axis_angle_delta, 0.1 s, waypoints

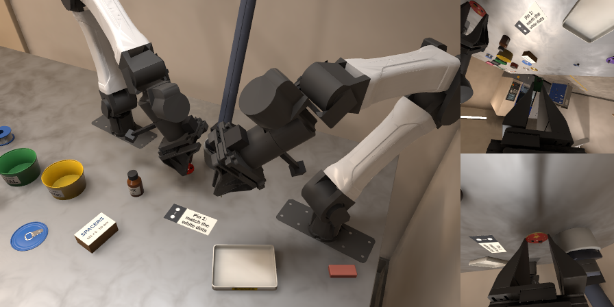R 103 -41 32, -20 46 -87, -92 -39 0, 39. L 216 145 171, 45 -64 -62, 72 68 -17, 14. Camera 561 405 641, -61 -42 -67, -56 83 0

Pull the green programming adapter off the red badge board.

right position: -0.2 0.3 -1.8; gripper: 2.9
left position: 1.6 4.7 -7.0; rotation: 0.70 0.55 0.45 30.2; gripper: 0.4
